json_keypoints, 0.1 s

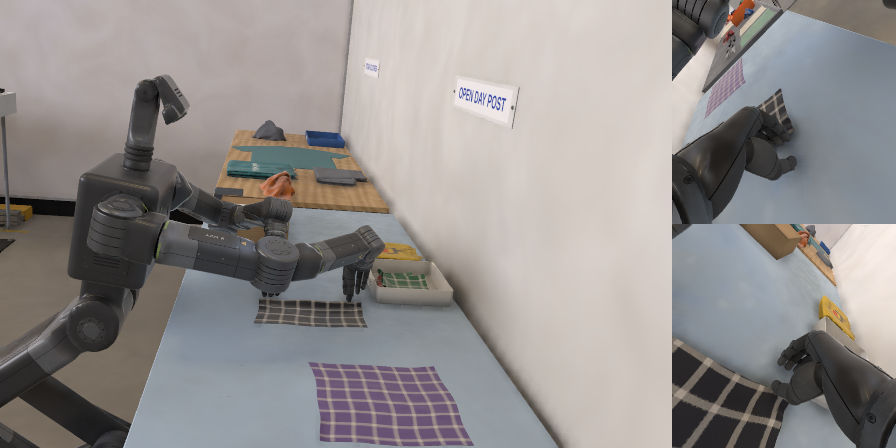R 591 107 24, 0 7 -100, 1 100 7, 24, tips 15 27 124, 21 66 125, 4 66 125, -13 67 122, -27 69 110. L 367 110 23, 0 -1 -100, -3 100 -1, 24, tips 15 -28 125, 21 -67 126, 4 -67 125, -13 -67 121, -28 -69 109. Base. Camera 352 -1455 674, 11 95 -28, 99 -9 10
{"right": {"points": [591.3, 97.7, 143.5, 590.9, 84.5, 22.2, 591.3, 128.7, 25.4], "thumb": [15.2, 27.0, 124.3], "index": [21.0, 66.2, 125.1], "middle": [3.8, 66.5, 125.4], "ring": [-12.9, 66.9, 121.5], "little": [-27.3, 69.1, 109.5]}, "left": {"points": [367.9, 111.0, 143.0, 366.8, 131.7, 22.7, 368.1, 87.5, 23.2], "thumb": [15.3, -27.5, 124.5], "index": [20.9, -66.6, 125.7], "middle": [3.8, -66.8, 125.4], "ring": [-12.9, -66.8, 121.3], "little": [-27.7, -69.0, 109.0]}, "base": [0.0, 0.0, 0.000]}

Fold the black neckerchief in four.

{"right": {"points": [586.0, 95.0, 155.0, 584.8, 83.7, 33.5, 587.8, 127.9, 37.5], "thumb": [15.1, 27.1, 124.3], "index": [20.9, 66.1, 125.1], "middle": [3.6, 67.0, 124.9], "ring": [-12.9, 66.2, 121.8], "little": [-27.2, 69.3, 109.5]}, "left": {"points": [373.9, 119.1, 153.8, 371.2, 140.5, 33.8, 375.5, 96.7, 33.9], "thumb": [15.2, -27.7, 124.5], "index": [21.0, -67.0, 125.8], "ring": [-12.8, -66.4, 121.9], "little": [-27.9, -68.6, 109.5]}}
